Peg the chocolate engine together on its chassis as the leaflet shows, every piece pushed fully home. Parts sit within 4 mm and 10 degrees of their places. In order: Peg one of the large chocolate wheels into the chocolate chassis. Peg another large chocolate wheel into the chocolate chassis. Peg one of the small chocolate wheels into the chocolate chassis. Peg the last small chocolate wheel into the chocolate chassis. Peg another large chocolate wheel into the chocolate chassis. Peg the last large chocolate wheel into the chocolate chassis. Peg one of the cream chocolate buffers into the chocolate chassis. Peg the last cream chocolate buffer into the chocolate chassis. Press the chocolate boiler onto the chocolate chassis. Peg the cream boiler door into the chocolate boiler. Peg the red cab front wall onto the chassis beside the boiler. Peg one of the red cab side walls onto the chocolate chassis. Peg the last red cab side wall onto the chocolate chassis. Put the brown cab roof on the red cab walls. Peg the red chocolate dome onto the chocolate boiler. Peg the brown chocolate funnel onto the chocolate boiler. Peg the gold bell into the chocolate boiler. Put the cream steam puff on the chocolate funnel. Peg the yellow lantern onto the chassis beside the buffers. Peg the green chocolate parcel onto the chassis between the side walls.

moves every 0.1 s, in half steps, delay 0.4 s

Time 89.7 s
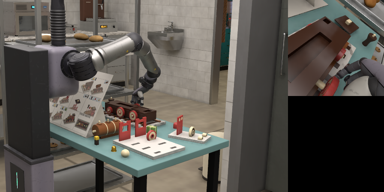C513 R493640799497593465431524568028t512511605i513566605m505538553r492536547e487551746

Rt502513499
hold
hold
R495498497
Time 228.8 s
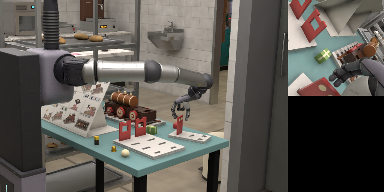C513 R541631723496600502414496550032t513512605i520556605m505557605r491534555e505572674

Rt500506500i500494500m500495500
Rt500506500i500494500m500495500
Rt500506500i500494500m500494500
Rt500506500i500495500m500494500
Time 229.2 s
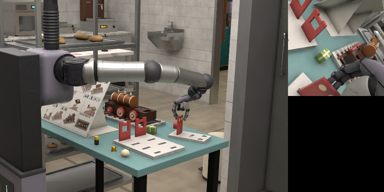C513 R541631723496600502414496550019t513519605i520550606m505551605r491534555e505572674

Rt500506500
Rt500502499i499497499m500499499
Rt500506498i498496498m500498498
Rt501510497i498495498m500496497r500500498
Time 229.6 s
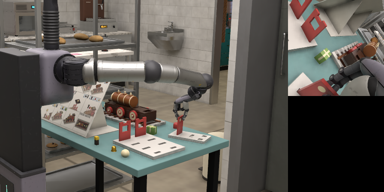C513 R541631723496600502414496550005t513526605i521544606m505544606r491534555e505572674

Rt501514496i499496498m500495497
Rr500500498
Rt502514496i499496499m499495499r500500498
Rr500500498
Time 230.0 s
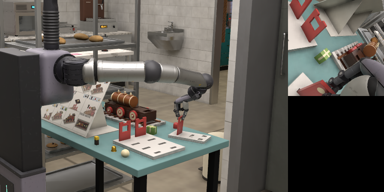C513 R541631723496600502414496550003t512526605i519541605m505543605r491534555e505572674

Rr500500498
hold
Ri498494498m500495497r500500498
hold
R498490498
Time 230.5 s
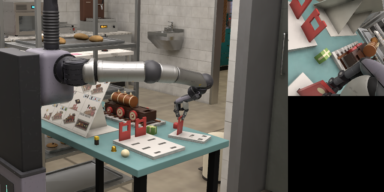C513 R541631723496600502414496550002t512527605i520542606m505542606r491534552e505572674

R498478500i499494498r500501498
R496460501500502500500
R495440503
R486412511500506500500
R474386524500508500500r500501499
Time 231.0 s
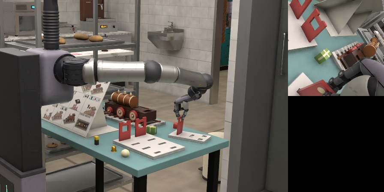C513 R541630723496600502414496550002t513527605i519542606m506542605r491534549e505571674

R449378549500510500500e492444473
R426386575500512500500
R406414597500516500500
R392444612500518500500
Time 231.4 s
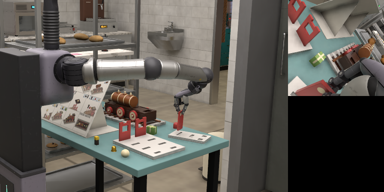C513 R540618725496600502415496552002t513527605i520542605m506543605r491535548e505565671

R382470620500518500500
R379486625502518500500
R377494627502518500500e491480547
R377498627502518500500e490484559
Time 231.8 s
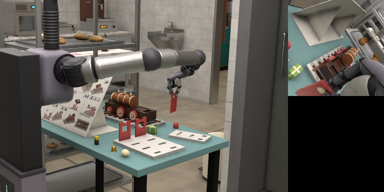C513 R530604736497600502419496558002t513527605i520542605m506543605r491536547e504557670

R377502627502516502500
R382510622502514502500
R404534598502510500500
R432556567500508500500
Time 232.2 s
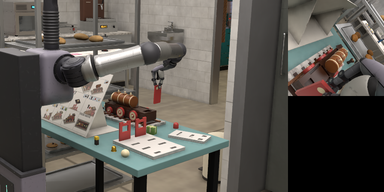C513 R511601756497600502425497566002t513527605i520542605m506543605r491536547e502553676

R457564540
R474558524
R486536513502500500500i499496498
R491520506
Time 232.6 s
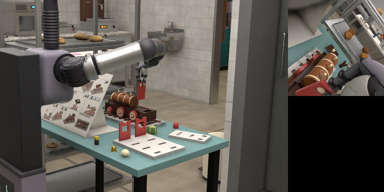C513 R494604775497600503430496571002t513527605i520542605m506543605r491536547e500552688

hold
hold
hold
R498498500
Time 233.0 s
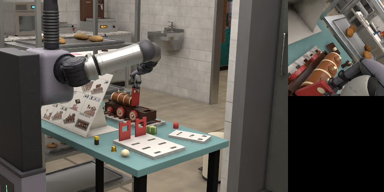C513 R490612779497600503431496572002t513527605i520541605m506543605r491536547e499554691

hold
R498498500500504498500
R496498499501508496500
R496498499501510494500
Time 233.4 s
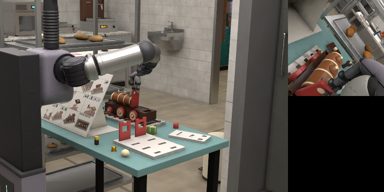C513 R490613779497600503431496572002t513527605i520541605m506543605r491536547e500555691

R495498497501510494500
Rt503514495i499497499m499494497
hold
hold
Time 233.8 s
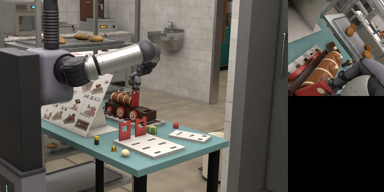C513 R490613779499600503433497574002t513527605i520541605m506543605r491536547e499553690

R496498501500500498500
hold
hold
R498498500500496502500
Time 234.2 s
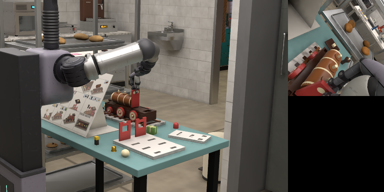C513 R490613778501600503435498576002t513527604i521542605m506543605r491536547e499552690

R498498498503494504500
R500498498503492504500
R500498500503492504500
R498498500
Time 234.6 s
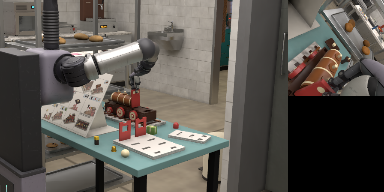C513 R490613779501600503435498576002t513527604i521542605m506543605r491536547e499552690

hold
hold
hold
R498500500502498502500
